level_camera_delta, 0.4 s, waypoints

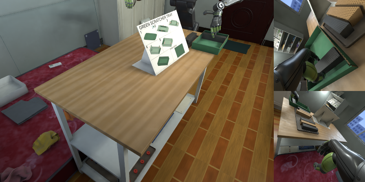R -64 457 1871, 6 99 -15, 27 -16 -95, 36, tips 15 21 124, 21 72 125, 4 72 125, -12 73 122, -27 74 109. L 626 561 1412, 24 95 -19, 54 3 84, 24, tips 15 -20 124, 15 -73 126, 6 -45 63, -10 -43 55, -22 -42 51. Base. Camera 1384, 0 63 78, 100 0 0

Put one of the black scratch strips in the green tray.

R500500500500500500501t500499500i500500500m500500500r500501500l500500500 L499494497522500486503t500502500i500498500m500501506r500502504l500502504 B500500500
